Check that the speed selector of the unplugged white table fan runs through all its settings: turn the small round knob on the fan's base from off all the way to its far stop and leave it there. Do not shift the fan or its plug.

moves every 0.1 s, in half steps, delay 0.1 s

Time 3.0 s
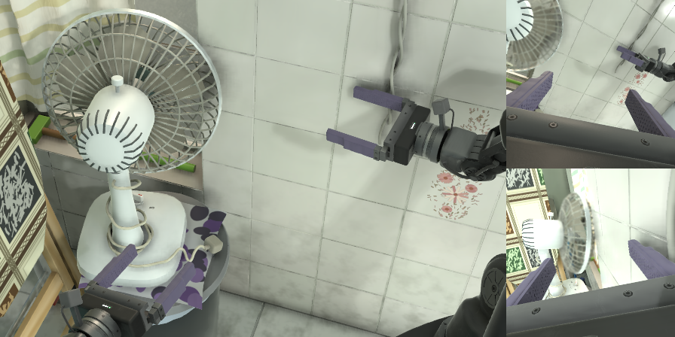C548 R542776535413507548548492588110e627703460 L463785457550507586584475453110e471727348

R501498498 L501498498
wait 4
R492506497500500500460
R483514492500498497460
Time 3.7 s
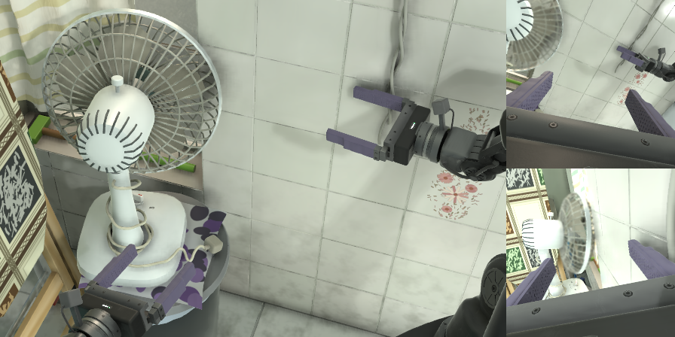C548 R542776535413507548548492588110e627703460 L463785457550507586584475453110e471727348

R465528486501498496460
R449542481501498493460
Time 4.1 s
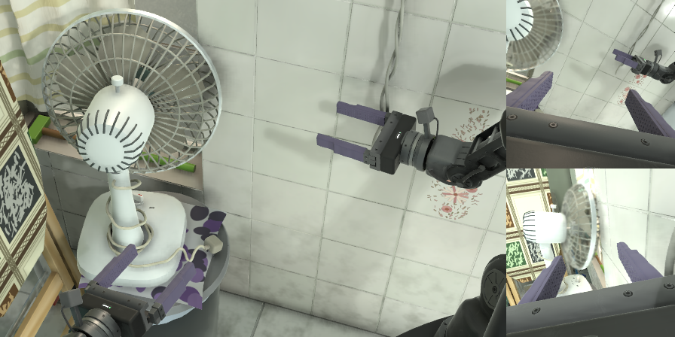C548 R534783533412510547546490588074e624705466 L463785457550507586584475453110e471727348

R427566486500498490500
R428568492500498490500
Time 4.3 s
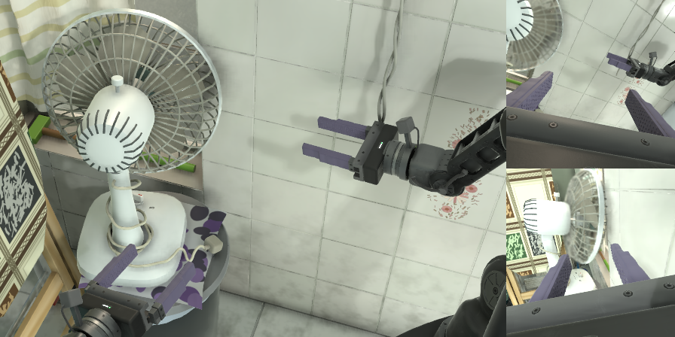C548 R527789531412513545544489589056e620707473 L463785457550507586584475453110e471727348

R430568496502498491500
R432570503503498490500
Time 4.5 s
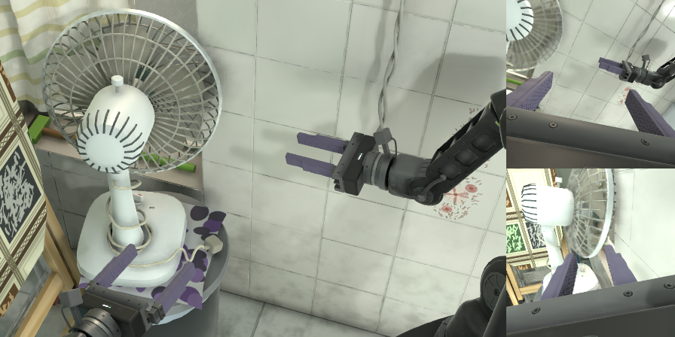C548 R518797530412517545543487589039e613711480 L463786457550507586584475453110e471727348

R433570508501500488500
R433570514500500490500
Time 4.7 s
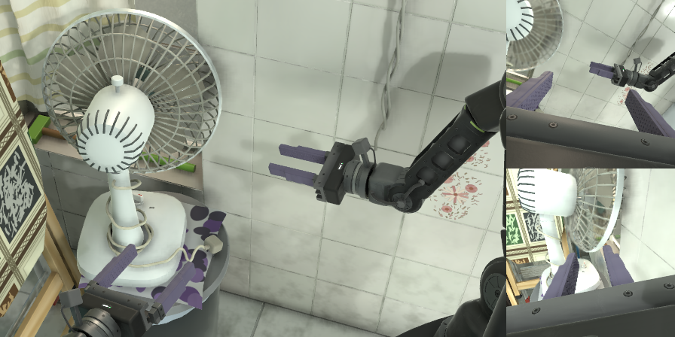C548 R510805530412519544542484590038e606717487 L463786457550507586584475453110e471727348

R436570521500500490500
R439570526502500491500
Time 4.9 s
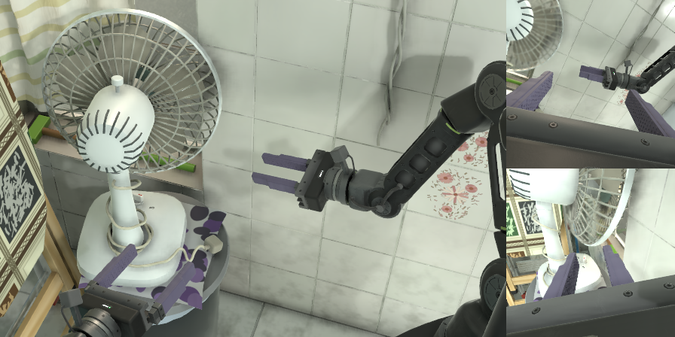C548 R502813532413523544541482590038e599723492 L463786457550507586584475453110e471727348

R440568532503500490500
R440568535501500488500
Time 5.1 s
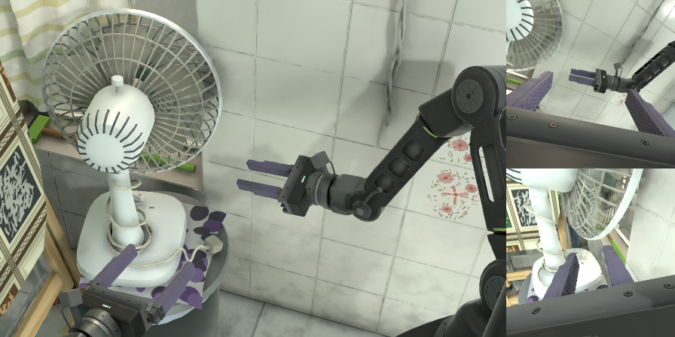C548 R495821535414526544540480590038e592729496 L463786457550507586584475453110e471727348

R442566539500500490500
R443564544502500491500
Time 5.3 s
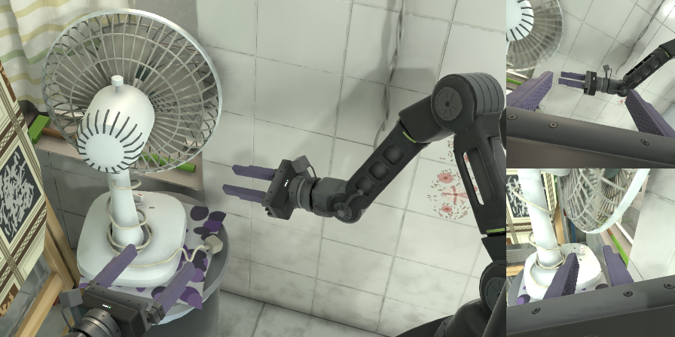C548 R488829538415529544539478590038e585735499 L463786457550507586584475453110e471727348

R443564547502500491500
R442562549502500491500
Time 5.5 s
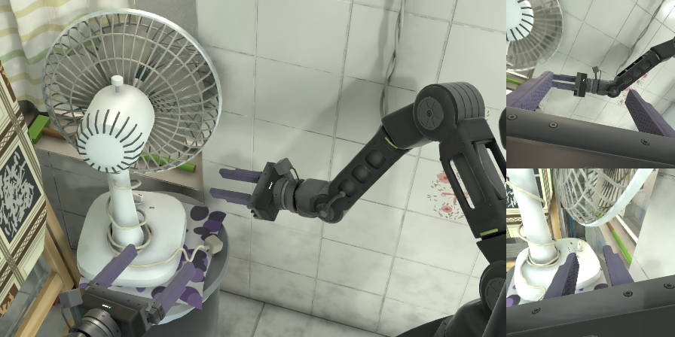C548 R481837543416532544538476590038e580743500 L463786457550507586584475453110e471727348

R441558550503500490500
R442554549503500490500
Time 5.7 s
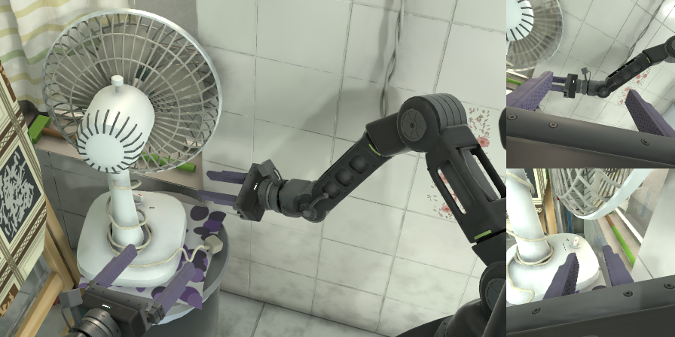C548 R474844548417534544536474590038e574750501 L463786457550507586584475453110e472727348

R450544542502500491500
R460532535502500494500
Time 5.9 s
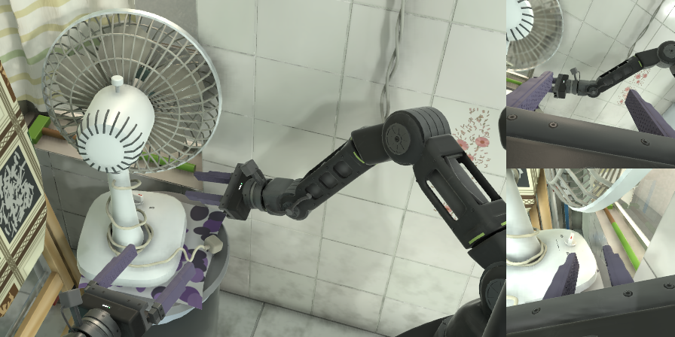C548 R467851553418537544535472589038e569758501 L463786457550507586584475453110e472727348

R473518525
R485508516500500497500
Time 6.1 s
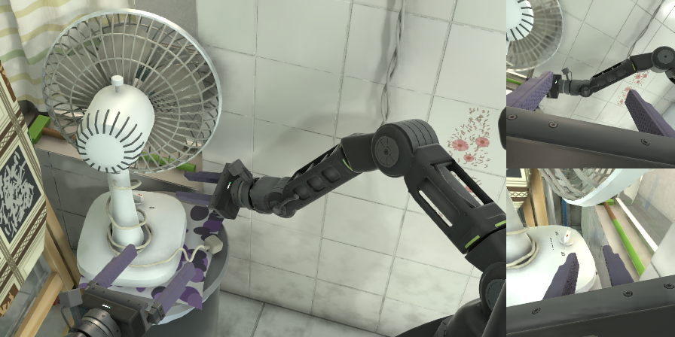C548 R462855557419539544534471589038e566765500 L463786457550507586584475453110e472727348

hold
R500496503
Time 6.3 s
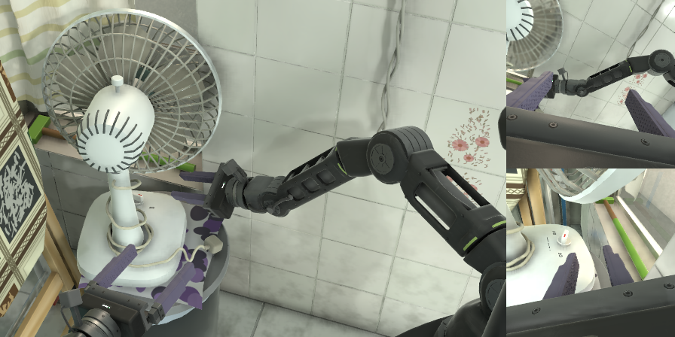C548 R460857558419540543533470589038e565767500 L463786457550507586584475453110e472727348

hold
hold
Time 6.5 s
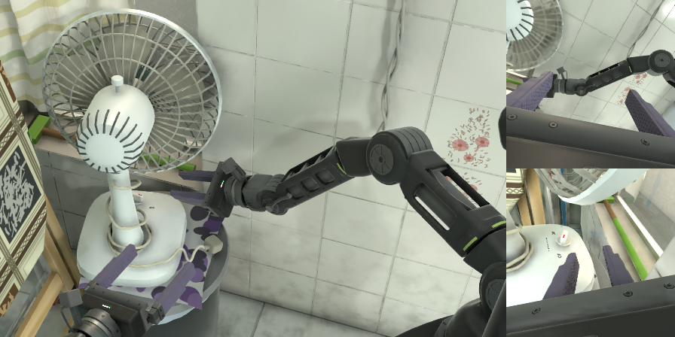C548 R460857559419540543533470589038e565767500 L463786457550507586584475453110e471727348

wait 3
R503496500
hold
hold
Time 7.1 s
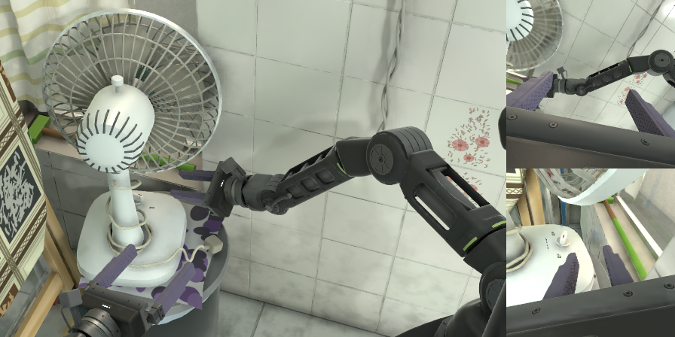C548 R460856559419540543533470589038e565767500 L463786457550507586584475453110e471727348

hold
R489500501502500504500
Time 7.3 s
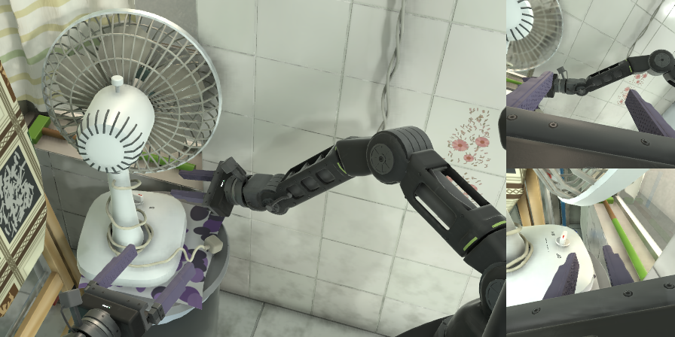C548 R460856559419540544533470589038e565767500 L463786457550507586584475453110e471727348

R475504503504500505500
R465510506505500506500
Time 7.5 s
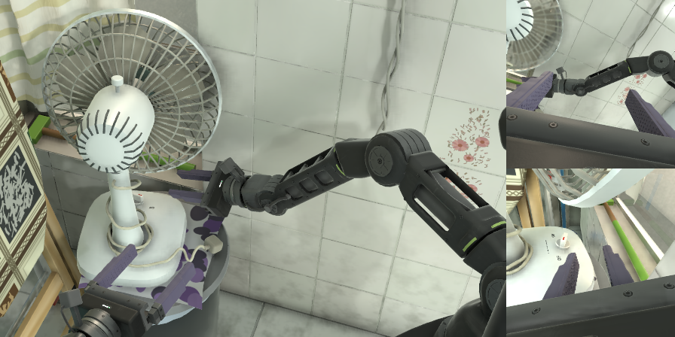C548 R458857559419538544534470589038e564768499 L463786457550507586584475453110e471727348

R458510508507500508500
R458510508507500508500
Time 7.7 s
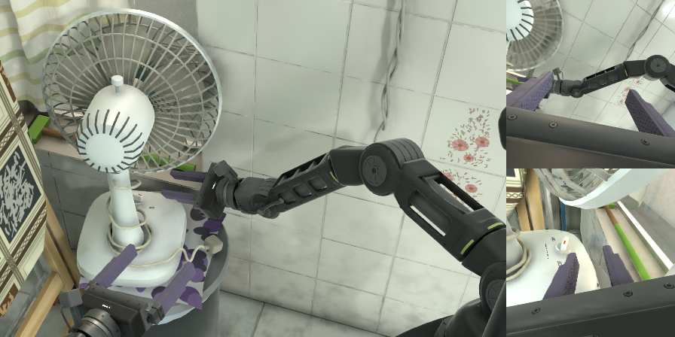C548 R454858560418535545535469589038e562773498 L463786457550507586584475453110e471727348

R463506509505500506500
R470506509504500505500
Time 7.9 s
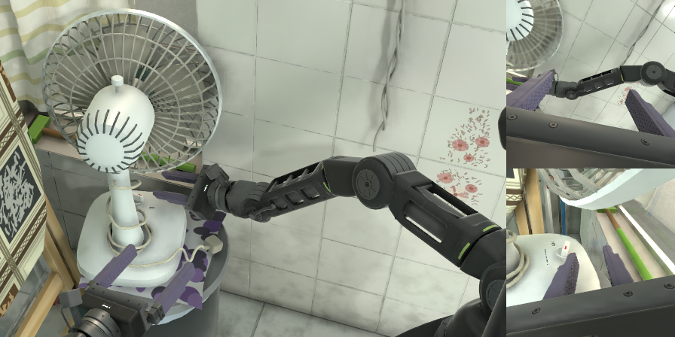C548 R449859561417532545535468588038e560780496 L463786457550507586584475453110e471727348

R478504508504500505500
R487502507
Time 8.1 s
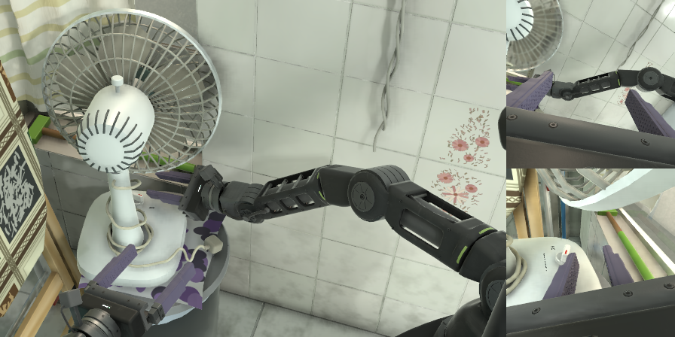C548 R446860562416530545536468588038e558786494 L463786457550507586584475453110e471727348

R491502505
R491500498
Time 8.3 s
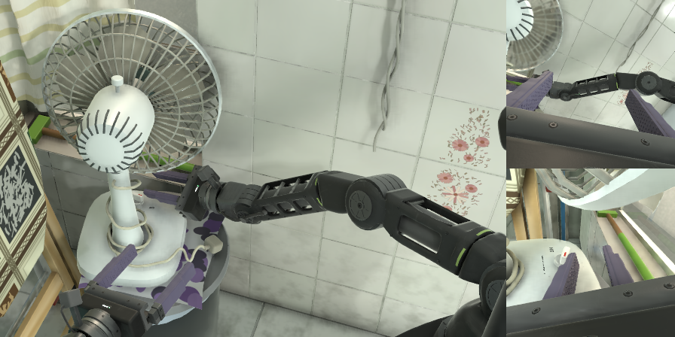C548 R444861563416529546536467587038e557790492 L463786457550507586584475453110e472727348

R496498492
hold
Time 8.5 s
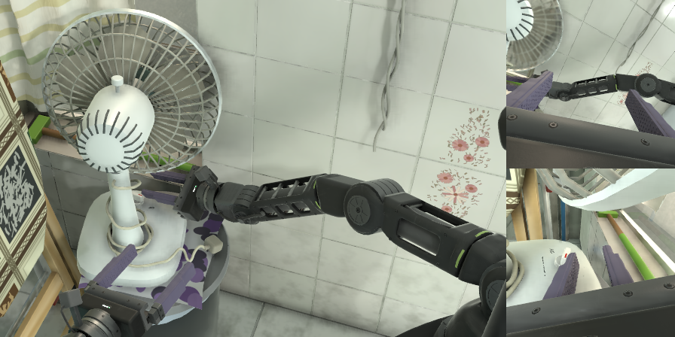C548 R443861563416529546536467587038e557792491 L463786457550507586584475453110e471727348

R499496494
hold
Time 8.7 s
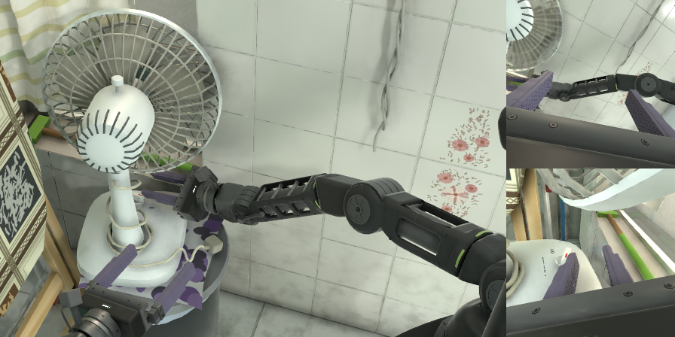C548 R443861563416529546536467587038e557791491 L463786457550507586584475453110e471727348

hold
R508496493499500502500 L504498505
R514496488493502502500 L506498512
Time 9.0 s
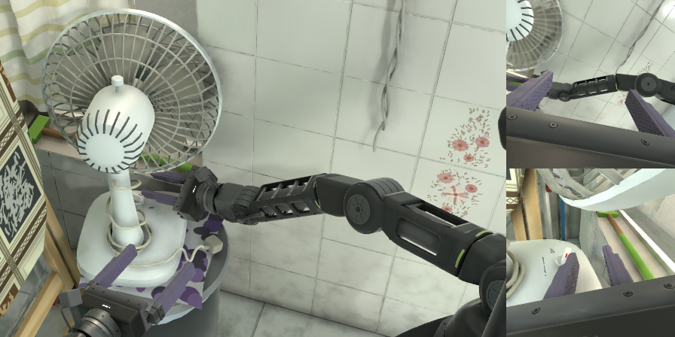C548 R443861563416529546536467587038e556791491 L463786457550507586584475453110e471727348

R514496478485504506500 L510498523
R506496469478506508500 L514498531
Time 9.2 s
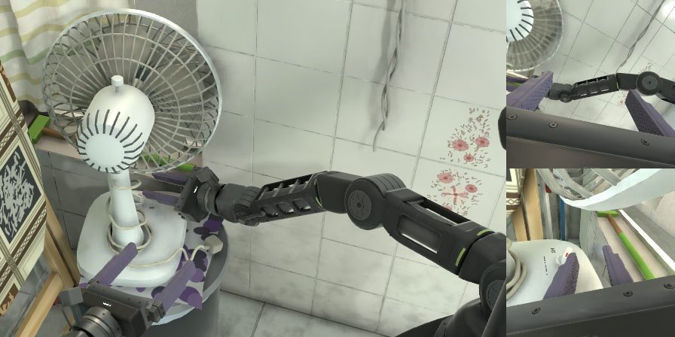C548 R444860562416529546538469587038e557789493 L464786458550507586584475453110e471727348

R495502468474508510500 L514498534
R485510468473510512500 L513500533
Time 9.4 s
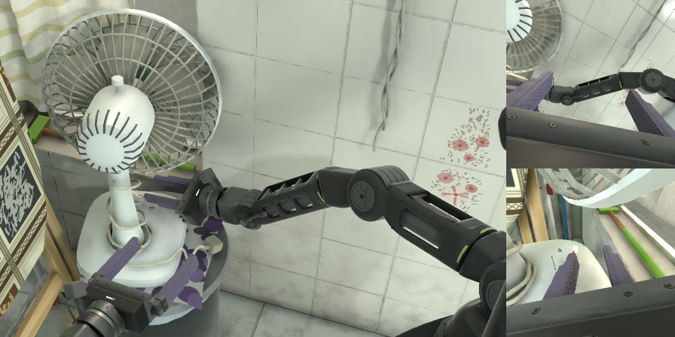C548 R445860558417531546541478589038e558785494 L465785461551507586584475452110e470728349

R479512478471510511500 L510500526
R477506490473510512500 L508498516
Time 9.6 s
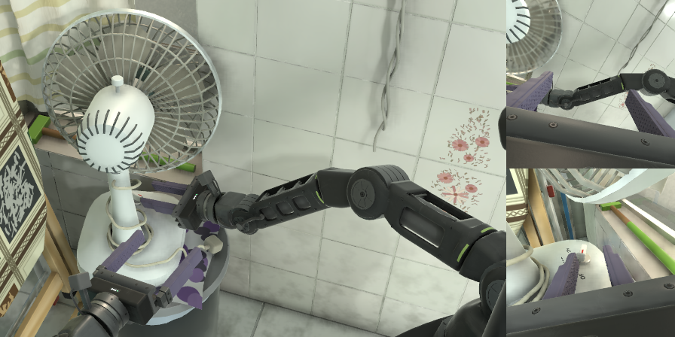C548 R443862555417532546545489589038e557785493 L466786465551507586584475452110e468729351

R487502497484506508500
L502498501
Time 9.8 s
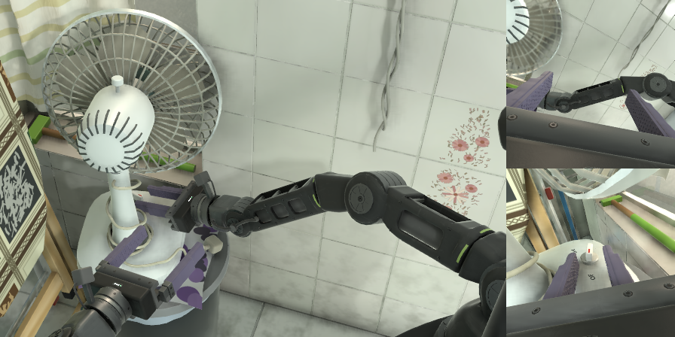C548 R441863554417533546548500587038e556788492 L467786467551507586584475452110e468730351

hold
hold
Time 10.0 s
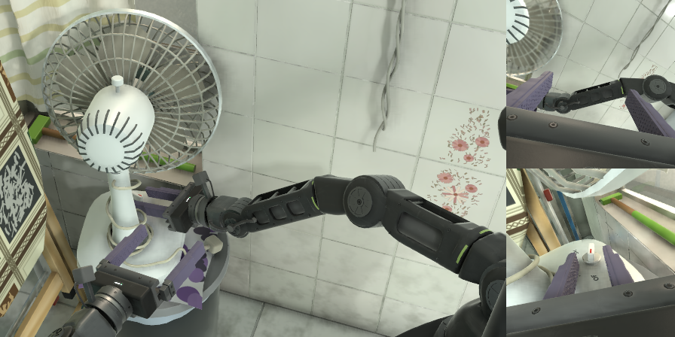C548 R440863553417533545549503587038e556789492 L467786468550507586584475453110e468730351

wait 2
L504496498
hold
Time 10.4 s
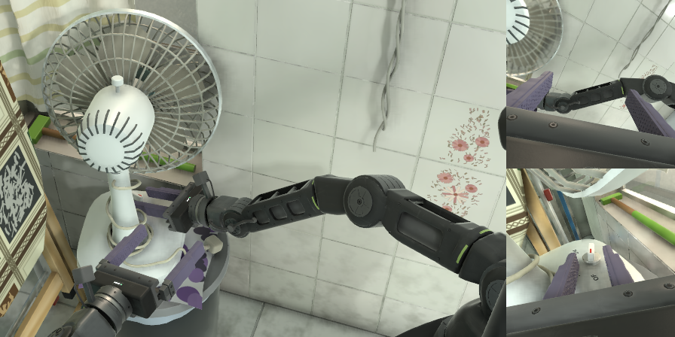C548 R440863554417533545549503587038e556789492 L467786468550507586584475453110e468730351

hold
L503498500
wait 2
R502496501
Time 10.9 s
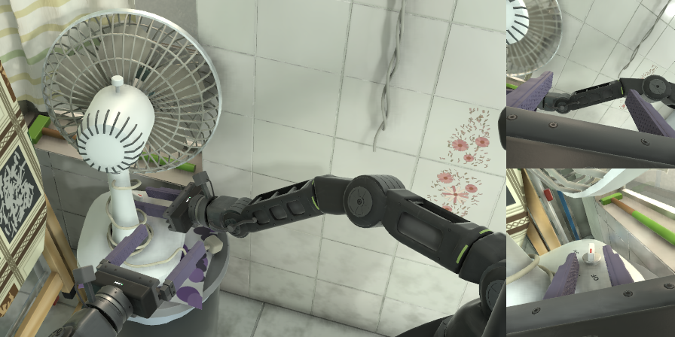C548 R440863553417533545549503587038e556789492 L467785467550507586584475453110e468729351

hold
Re502498504 L503496500e506506499
Re502498507 Le510508500
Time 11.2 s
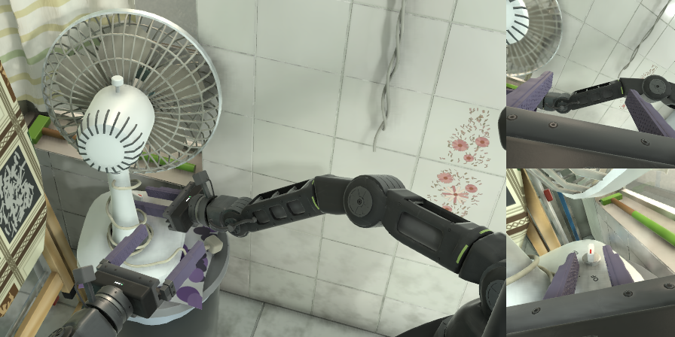C548 R440863554417533545549503587038e556789492 L467785467550507586584475453110e468729351

R501496498e502498507 Le512506501
Re502498507 Le512506504
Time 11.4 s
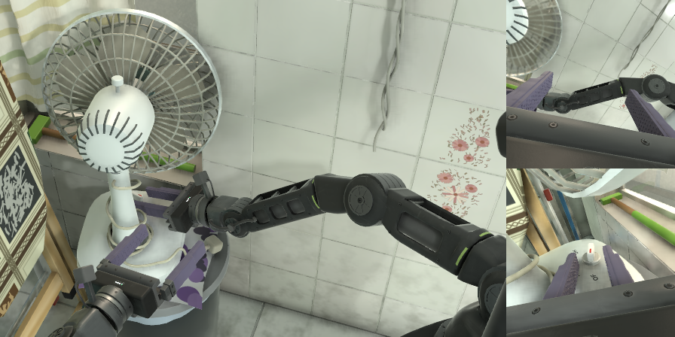C548 R440863554417533545549503587038e556789492 L467785467551507586584475452110e469730351

Re502500507 Le515510504
Re502500507 Le519512505
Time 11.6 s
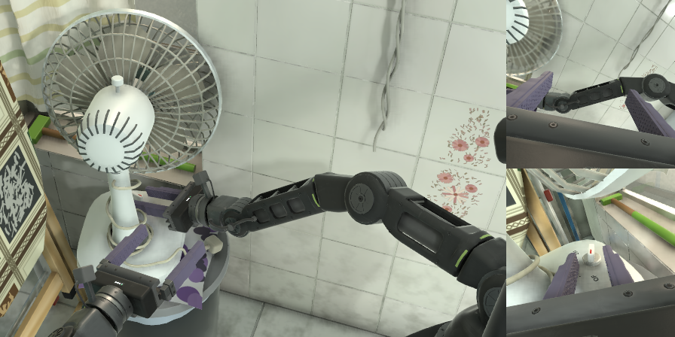C548 R440863554417533545549503587038e557788493 L467785467550507586584475453110e471730352

Re504500505 Le521512506
Re504502505 Le522514507
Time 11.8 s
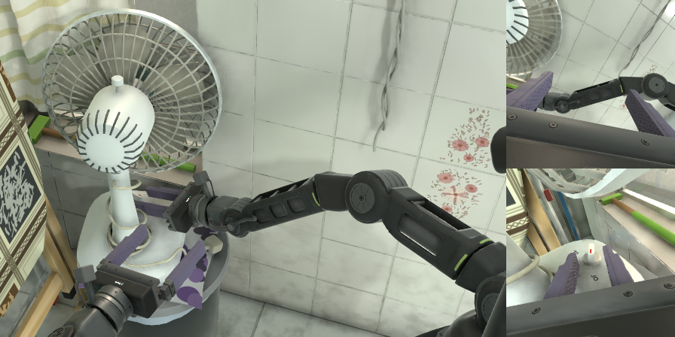C548 R440863554417533545549503587038e557788494 L467785467550507586584475453110e473732352

Re505502504 Le524516508
Re505504504 Le525516510
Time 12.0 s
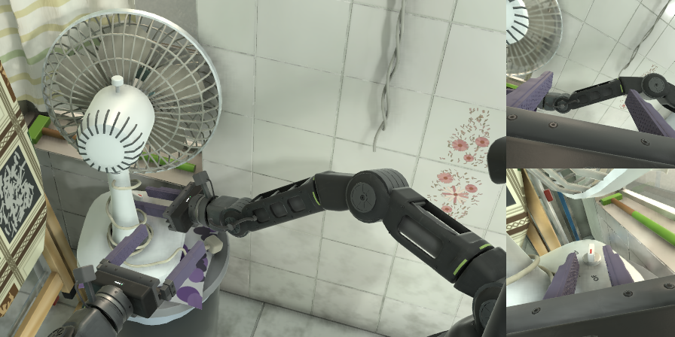C548 R440863554417533545549503587038e557788495 L467785467550507586584475453110e476733353

Re506504502 Le525516510
Re503506500 Le524518511
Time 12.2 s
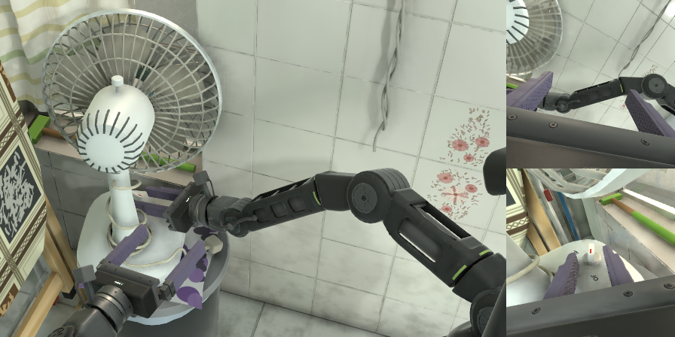C548 R440863554417533545549503587038e558789495 L467785467550507586585475453110e479735354

Re498502493 Le526518512
Re493500487 Le526518515
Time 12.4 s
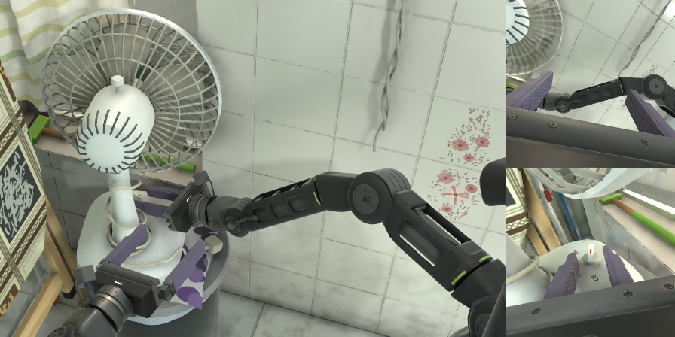C548 R440863554417533545549503587038e558789495 L467785467550507586584475453110e482736356

Re491500485 Le526518515
Re494502485 Le523518516
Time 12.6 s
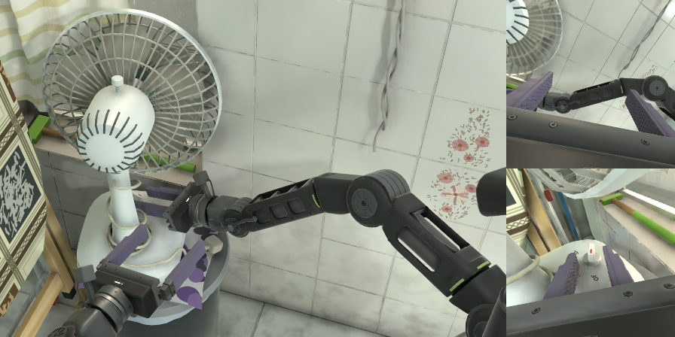C548 R440863553417533545549503587038e558789494 L467785467550507586584475453110e485738357

Re494504488 Le520516513
Re497504490 Le516516512
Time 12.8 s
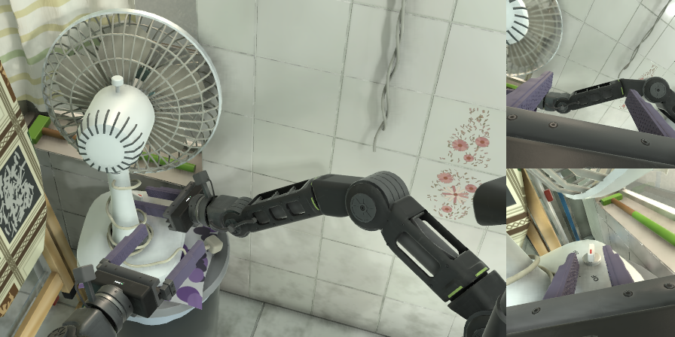C548 R440863554417533545549503587038e557789492 L467785467550507586584475453110e488740359

R502498501e498506493 Le514514511
Re499506494 L503500500e511512509
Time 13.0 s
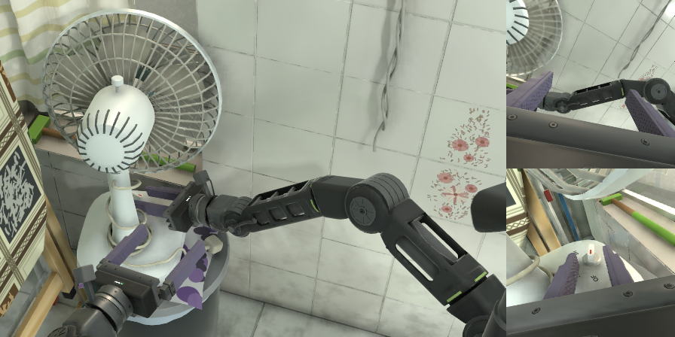C548 R440863554417533545549503587038e557790491 L467785467550507586584475453110e491741361

Le506508505
hold
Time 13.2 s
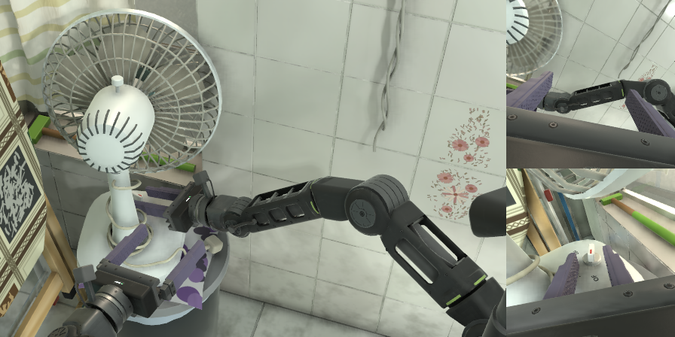C548 R440863554417533545549503587038e557790490 L467785468550507586584475453110e492742362

hold
hold
R501502498
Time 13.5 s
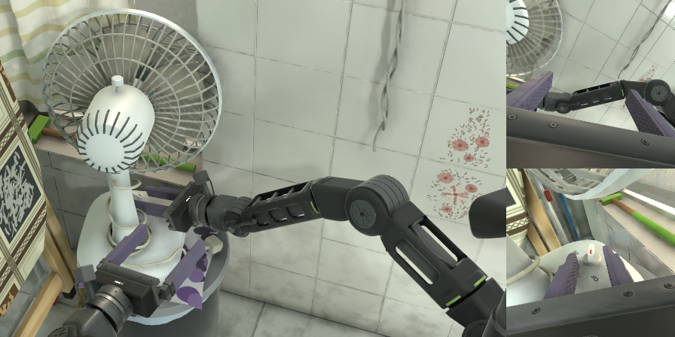C548 R440863554417533545549503587038e557790490 L467785467550507586584475453110e493742363

R501508498496504499500e472496471
R500506500493508499500e447490441
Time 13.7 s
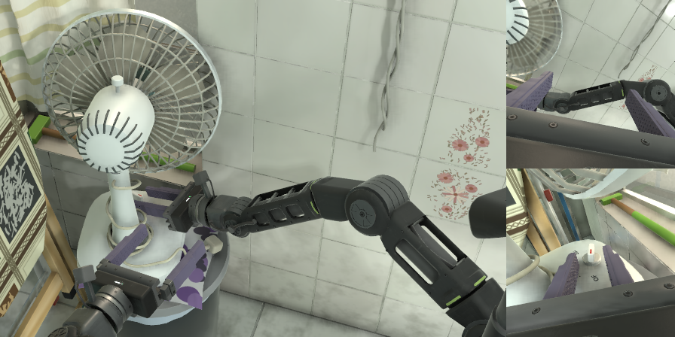C548 R440863554417533545549503587038e557790490 L467785467550507586584475453110e493743363

R497504500492512501500e436496422
R498500506490514503500e433508413
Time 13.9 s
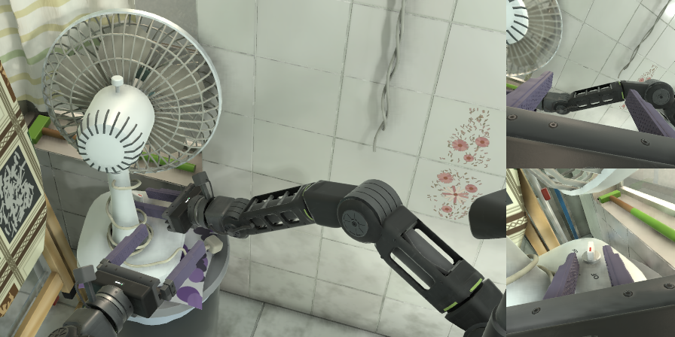C548 R440864553418535546551505586038e551789484 L467785467550507586584475453110e493743363

R494500508489514501500e440522418
R488496509490514503500e452532428
